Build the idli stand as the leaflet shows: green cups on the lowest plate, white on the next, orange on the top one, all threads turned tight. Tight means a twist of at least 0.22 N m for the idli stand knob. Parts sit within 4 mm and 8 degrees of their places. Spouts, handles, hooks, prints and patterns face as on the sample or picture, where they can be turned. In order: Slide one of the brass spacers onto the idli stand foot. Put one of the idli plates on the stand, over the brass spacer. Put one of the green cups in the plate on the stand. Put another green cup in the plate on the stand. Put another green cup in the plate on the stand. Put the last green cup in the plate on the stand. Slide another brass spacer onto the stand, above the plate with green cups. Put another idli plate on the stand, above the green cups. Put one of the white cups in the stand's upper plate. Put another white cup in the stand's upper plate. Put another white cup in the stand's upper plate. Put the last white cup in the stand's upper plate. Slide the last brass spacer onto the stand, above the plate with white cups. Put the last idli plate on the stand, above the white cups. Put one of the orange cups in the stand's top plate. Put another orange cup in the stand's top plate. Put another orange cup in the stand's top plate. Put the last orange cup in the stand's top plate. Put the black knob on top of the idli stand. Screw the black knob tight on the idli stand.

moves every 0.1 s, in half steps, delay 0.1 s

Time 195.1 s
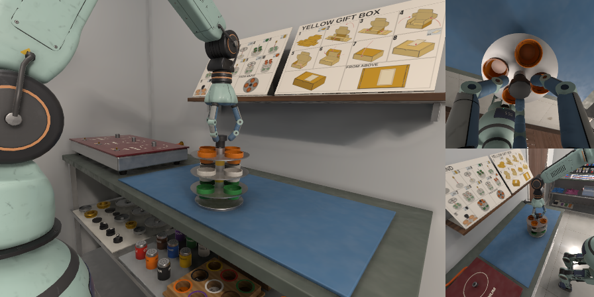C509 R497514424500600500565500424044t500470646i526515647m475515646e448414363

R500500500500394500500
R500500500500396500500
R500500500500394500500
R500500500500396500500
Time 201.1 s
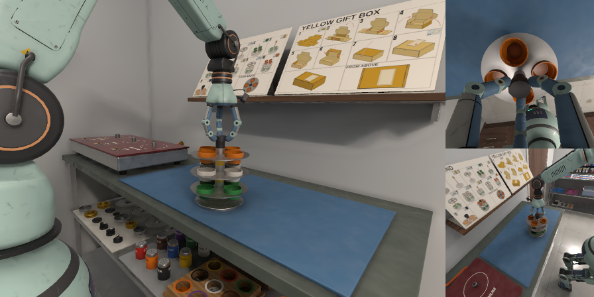C509 R497514424500600501500501400034t500475646i522512646m480514646e448413363

R498500500500556500500t500510496m511491495
R500500500500536500500
R500500500500516500500
Rt500508497i488495495m509492496
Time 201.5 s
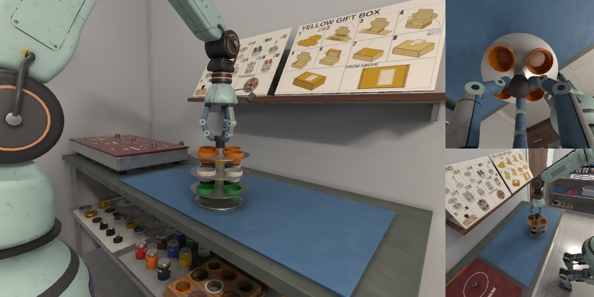C509 R497514424500600501457501410034t500475646i522512646m480514646e448413362

Rt500507497i490496496m506493497
hold
Rt500505498i493497498m505495498
R500500502500496500500t500502499i498499499m502499499
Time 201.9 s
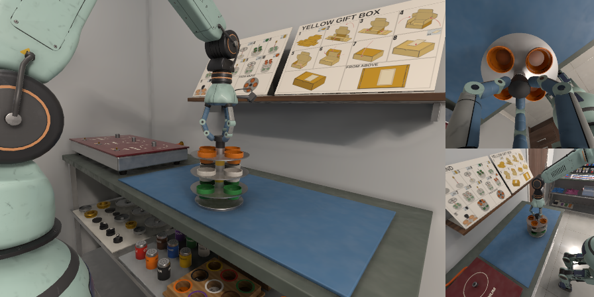C509 R497514424500600501455501411034t500474646i521512646m480513646e448413362

R500500502500490500500t500499500i501500500m499501500
R500500502500472500500t500497500i503501500m498502500
R500500500498450500500t500496500i503501500m497502500
R500500500498424500500t500498500m498501500
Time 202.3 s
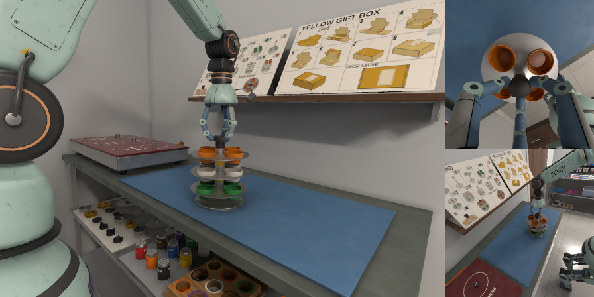C509 R497514424500600501465501406038t500473646i523514647m478514646e448413363

R500500500500404500500i502501500m498501500
R500500500500396500500m498500500
R500500500500396500500t500499500m498500500
R502500502500394500500
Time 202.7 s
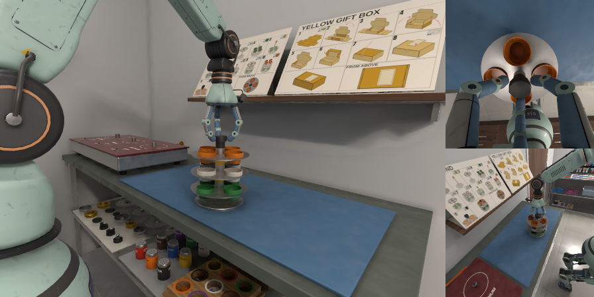C509 R497514424500600500530500405043t500470646i526515647m476516646e448414363

R502500502500392500500
R500500500500394500500
R500500500500396500500
R500500500500396500500
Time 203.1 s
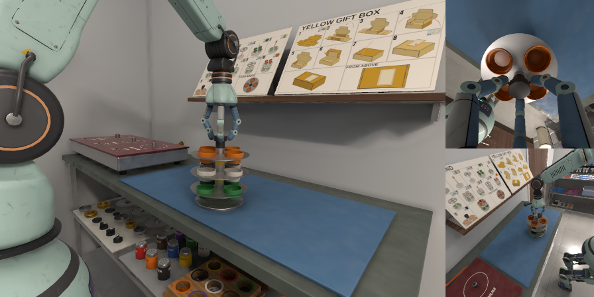C509 R497514424500600500590500457045t500470646i526515647m474516646e448414363

R500502500500394500500
R500500500500394500500
R500500500500394500500
R500500498500392500500
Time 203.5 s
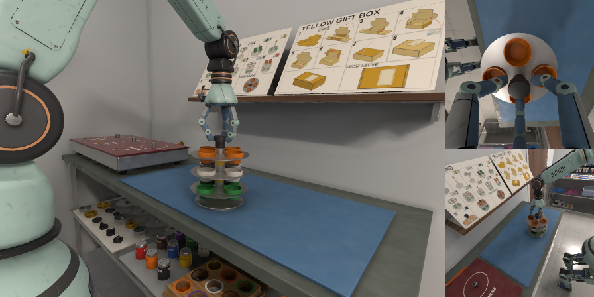C509 R497514424501600501594499534045t500469646i526515647m474516646e448413363

R500500498498394500500
R500500500498396500500
R500500502500392500500
R500500500500392500500
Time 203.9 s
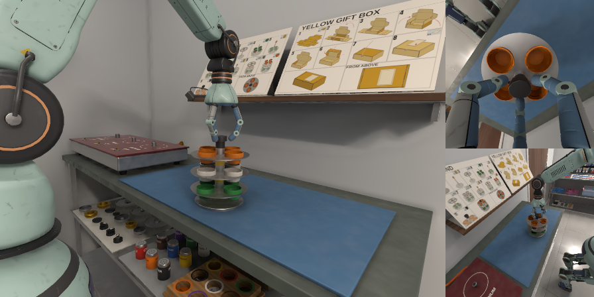C509 R497514424500600501541499591045t500469646i526515647m474516646e448413363

R500500500500394500500
R500500500500394500500
R500500500500396500500
R500500500500394500500
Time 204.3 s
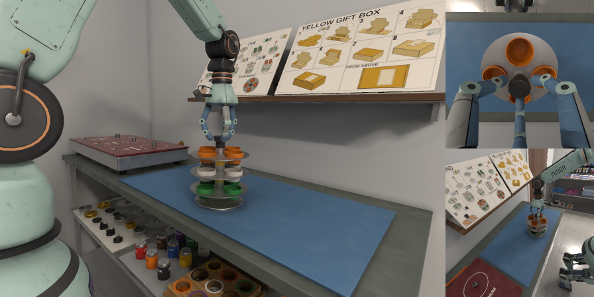C509 R497514424500600501462499593045t500469646i526515647m474516646e448413363

R500500500500394500500
R500500500500394500500
R500500500500394500500
R500500500500394498500
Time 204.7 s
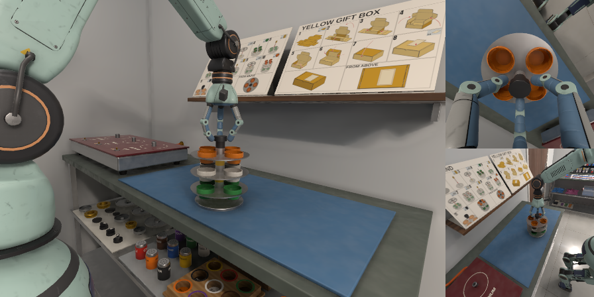C509 R497514424499600501407499537045t500469646i526515647m474516646e449414363

R500500500500398498500
R500500500500408500500
R500500500500424500500
R500500500500444500500
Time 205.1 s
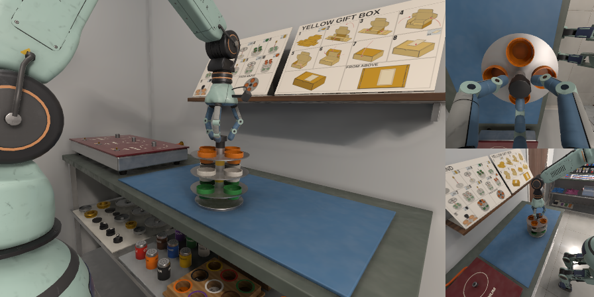C509 R497514424499600500407500463045t500469646i526515647m474516646e449414363

R500500500500466500500
R500500500500484500500
R500500500500494500500
hold
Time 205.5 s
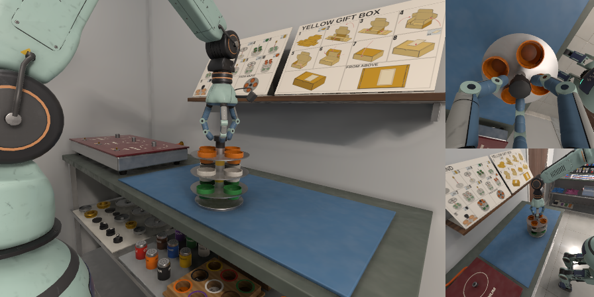C509 R497514424499600500422500437045t500469646i526515647m474516646e449414363

hold
R500500500500502500500t500504500i495497500m504497500
R500500500500504500500
R500500500500506500500
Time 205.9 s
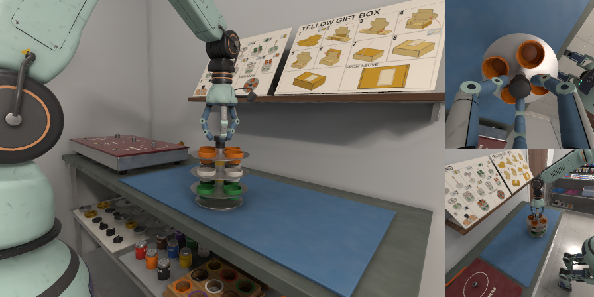C509 R497514424499600500422500437043t500470646i525515647m475515646e449414363

R500500500500510500500t500504501i499500500m504497500
R500500500500520500500m500499500
R500502500500534500500t500501500i496498499m502498499
R500502500500556500500t500504497i490495496m507495496
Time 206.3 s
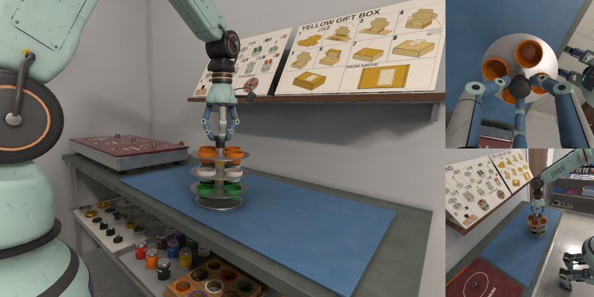C509 R497514424499600500417500444037t500474647i523513647m478513647e448414363

R500502500500574500500t500508496i486493494m512493495
R502500500500592498500t500509496i486493494m512493495
R502500500500604498500
R500500500500606500500i485493493m513492494
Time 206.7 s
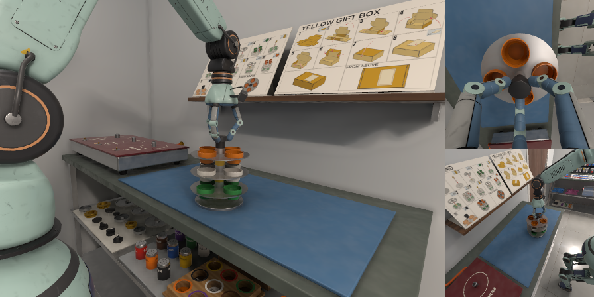C509 R497514424500600500400500496034t500475646i522512646m479513646e448414363

R500500500500610500500t500509497i485493494
R502500500500610500500
R502500500500608500500
R502500500500612500500
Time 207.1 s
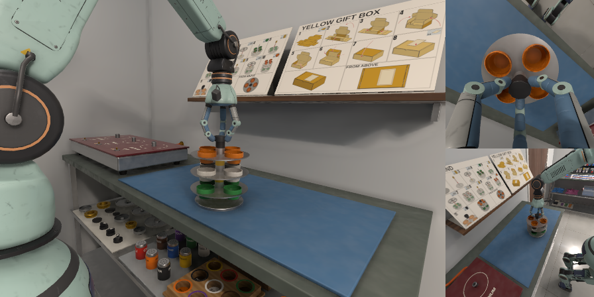C509 R497514424500600500428500570034t500475646i522512646m479513646e448414363

R500500500500610500500
R500500498500612500500
R500500498500610500500
R500500500500608500500
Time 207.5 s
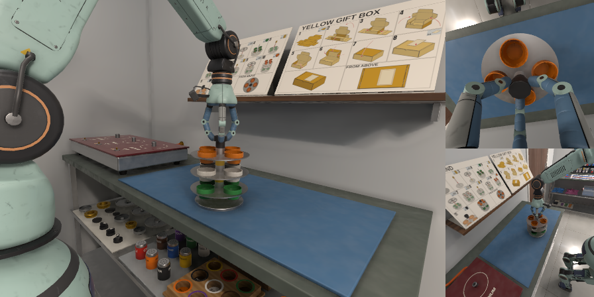C509 R497514424500600500504500600034t500475646i522512646m479513646e448414363

R500500500500608500500
R500500498500610500500i484494493
R500500498500610500500
R500500500500608500500
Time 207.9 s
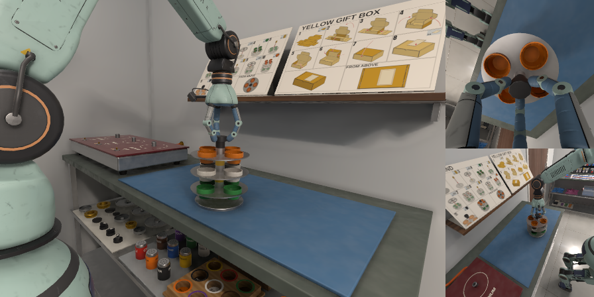C509 R497514424500600500577500564034t500475646i522512646m479513646e448414363

R500500500500610500500
R500500498500612500500
R500500498500612500500
R500500500500610500500
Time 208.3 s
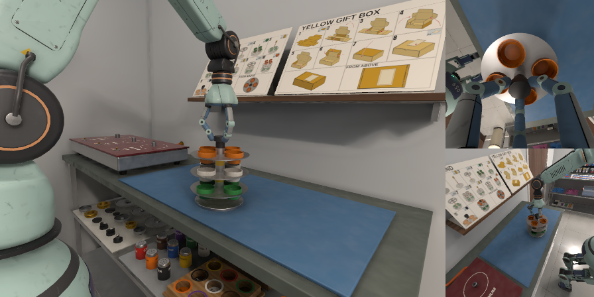C509 R497514424500600500599500487034t500475646i522512646m479513646e448414363

R500500500500610500500
R500500500500610500500
R500500500500610500500
R500500500500610500500
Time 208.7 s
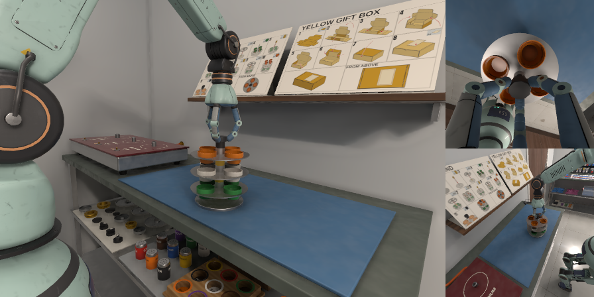C509 R497514424499600501557501418034t500475646i522512646m479513646e449414363

R500500500500608500500t500509496i485495494
R500500500500592500500
R500500500500578500500
R500500500500554500500
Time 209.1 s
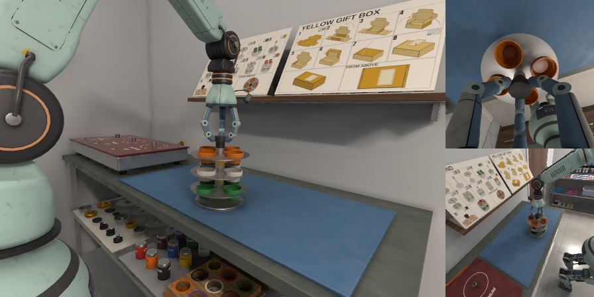C509 R497514424499600501483501402034t500475646i522512646m479513646e449414363

R500500500500534500500
R500500500500518500500
hold
hold
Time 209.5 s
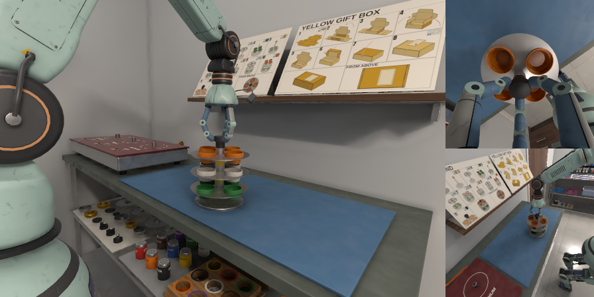C509 R497514424499600501455500411034t500475646i522512646m479513646e449414363

R500500500500496500500t500507497i488496496m510494496
R500500500500488500500t500502499i496499499m504498499
R500500500500470500500t500499500i501500500m499501500
R498500500500450498500t500497500i503501500m498502500
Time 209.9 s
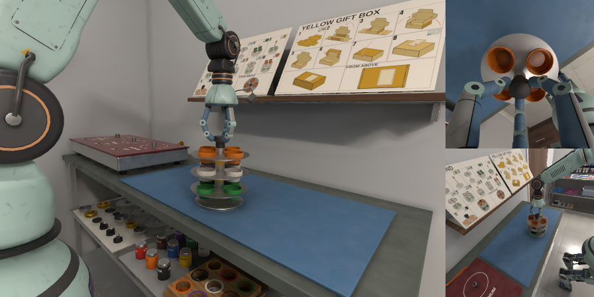C509 R497514424499600501458500409035t500475646i521513646m478512646e449414363

R498500500500426498500t500497500i503501500m498502500
R500500500500406500500
R500500500500398500500
R500500500500394500500i502501500m499501500
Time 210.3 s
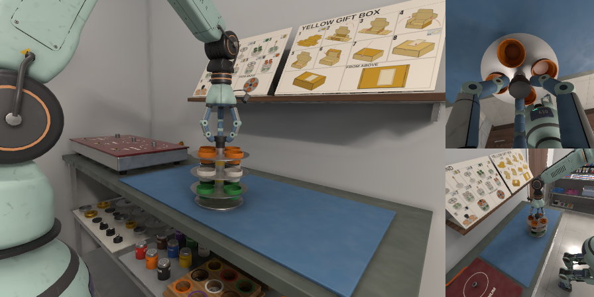C509 R497514424500600501510501400041t500471646i524514647m475514646e448414363

R500498500500394500500t500499500m499501500
R500500500500396500500t500499501
R500500500500394500500m499500500
R500500500500392500500m499500500
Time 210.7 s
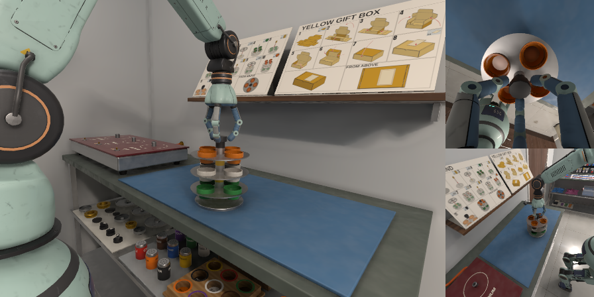C509 R497514424500600501578500438044t500470646i526515647m474515646e448413363

R500500500500392500500
R500500500500394500500
R502500500500394500500t500499500
R502500500500394500500
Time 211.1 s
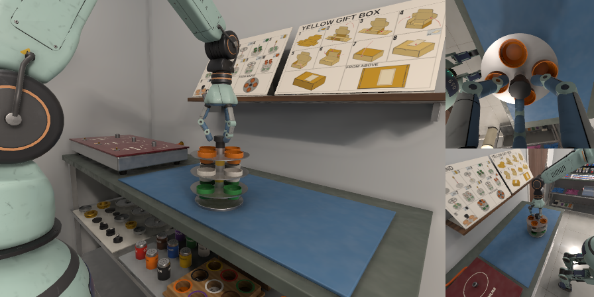C509 R497514424500600501599500515045t500470647i526515647m474515646e448413363

R500500500500396500500
R500500500500396500500
R500500500498396500500
R500500500498394500500
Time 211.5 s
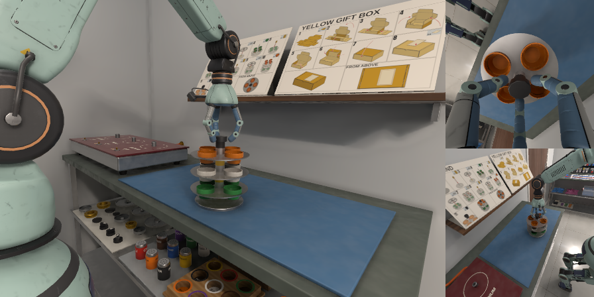C509 R497514424500600501558499581045t500469647i526515647m474515646e448414363

R500500500500394500500
R500498500500394500500
R500498500500396500500
R500500500500394500500
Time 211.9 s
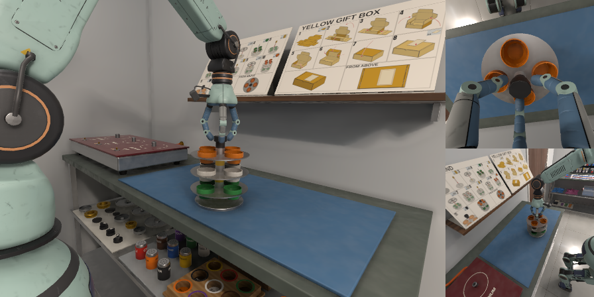C509 R497514424499600500481500598045t500469647i526515647m474515646e449414363

R500500500500394500500
R500500500500396500500
R500500500500394500500
R500500500500394500500
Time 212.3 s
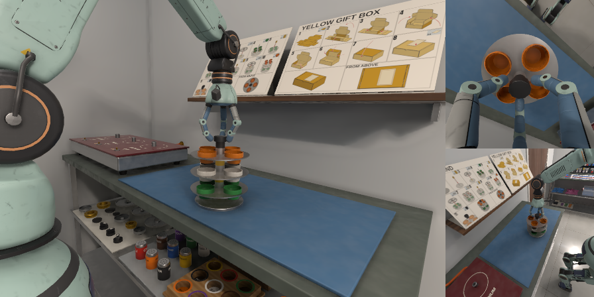C509 R497514424499600500416499555045t500469647i526515647m474515646e449414363

R500500500500392500500
R500500500500394500500
R500500500502406500500
R500500500502424500500
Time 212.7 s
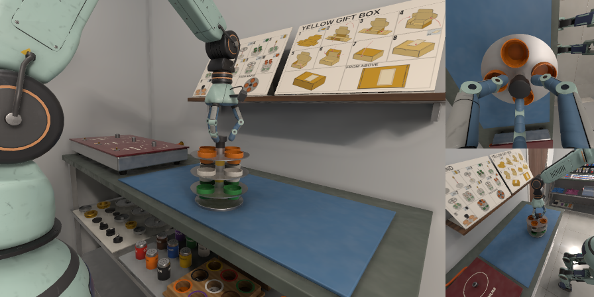C509 R497514424500600500402500478045t500469647i526515647m474515646e449414363

R500500500500446500500
R498500500500466500500
R500500500500484500500
hold
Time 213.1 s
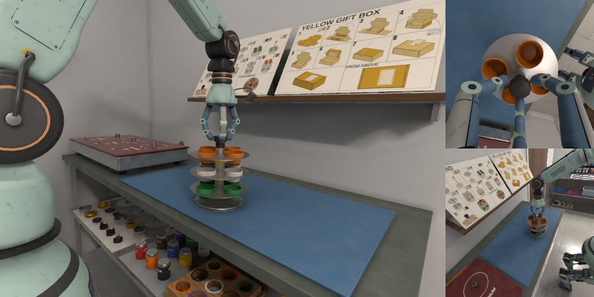C509 R497514424500600501421500439045t500469647i526515647m474515646e448414363

R500500500500500500500
hold
Rt500506500i496498500m504498500
hold
R500500500500502500500t500506500i496498500m504498500
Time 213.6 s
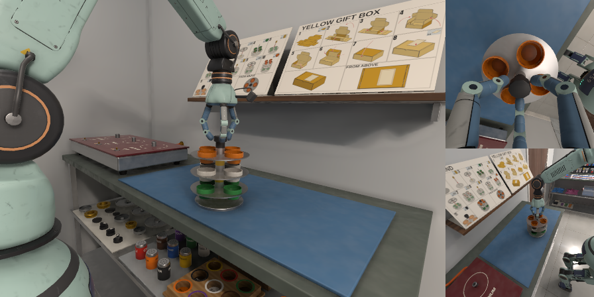C509 R497514424500600501422500437041t500472647i525514647m475514646e448414363

R500500500500506500500t500501500i496497500m504498500
R500500498500510500500i499500500m504498500
R500500498500520500500t500505498i496498498m503498498
R500502500500534500500t500510496i491495496m508495496
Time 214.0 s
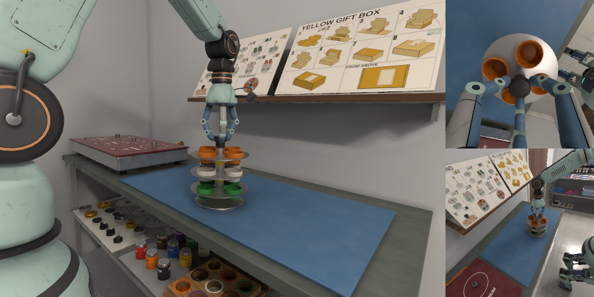C509 R497514424500600501419500442037t500473647i523513647m478513647e448413363

R500502500500556500500t500511496i490495496m509494496
R500500500500574500500t500509497
R500500500498592500500m508493496
R500500500498604500500t500509497i490495496
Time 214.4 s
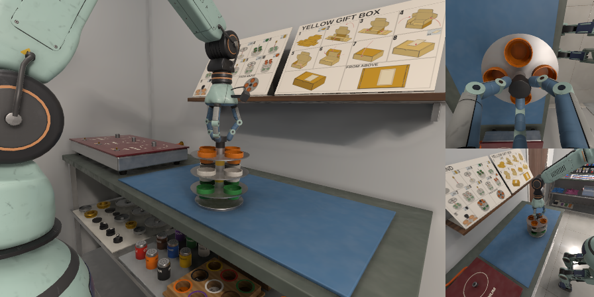C509 R497514424500600501401500486034t500475647i522512646m479513646e448413363

R500500500500606500500t500510496i489494495m510492495
R500500498500610500500t500511496i488493495m511491495
R500500498500610500500t500512495i487493494m512491494
R500500500500610500500
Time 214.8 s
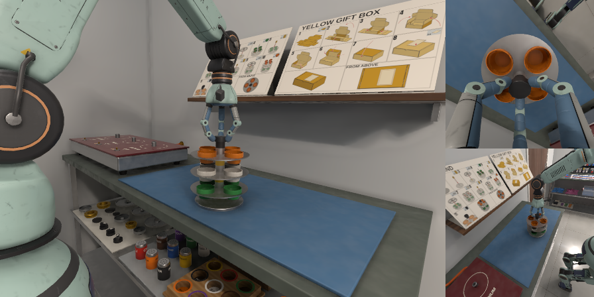C509 R497514424500600500422500562034t500476646i521512646m478513646e448414363

R500500500500610500500
R500500500500608500500t500511496m512490494
R500500500500610500500
R500500500500612500500
